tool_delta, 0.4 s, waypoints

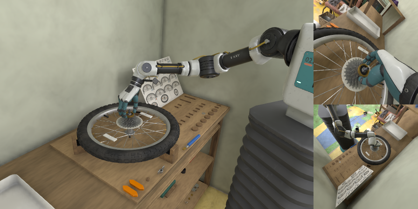R -111 530 948, 0 100 0, -67 0 -74, 49, tips 15 15 124, 24 79 125, 6 79 125, -10 41 66, -21 39 59. Base. Camera 1477, 2 45 89, 100 -4 0

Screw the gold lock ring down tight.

R499501500500500440499t500500500i500500500m500500500r500500499l500500500 B500500500
